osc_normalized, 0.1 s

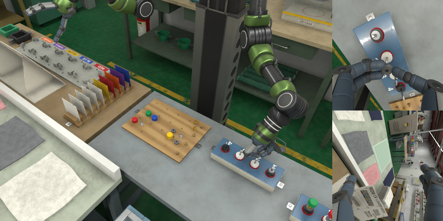R 649 -362 402, 87 -22 -44, 43 -11 90, 126, tips 0 -75 146, 12 74 147, -12 74 147. L 463 506 85, 0 0 -100, 88 -47 0, 12, tips 0 16 129, 12 -13 130, -12 -14 131. Base. Camera 1138 626 897, -56 -45 -69, -61 79 -1

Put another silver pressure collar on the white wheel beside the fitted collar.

[0.000, 0.000, 0.000, 0.000, 0.000, 0.000, -1.00, 0.000, 0.000, 0.000, 0.000, 0.000, 0.000, 0.000, 0.000, 0.000, -0.003, 0.004, -0.002, 0.000, 0.000, 0.000, 0.85, 0.000, 0.000, 0.000, 0.000, 0.000, 0.000, 0.000, 0.000, 0.000, 0.000, 0.000, 0.000]
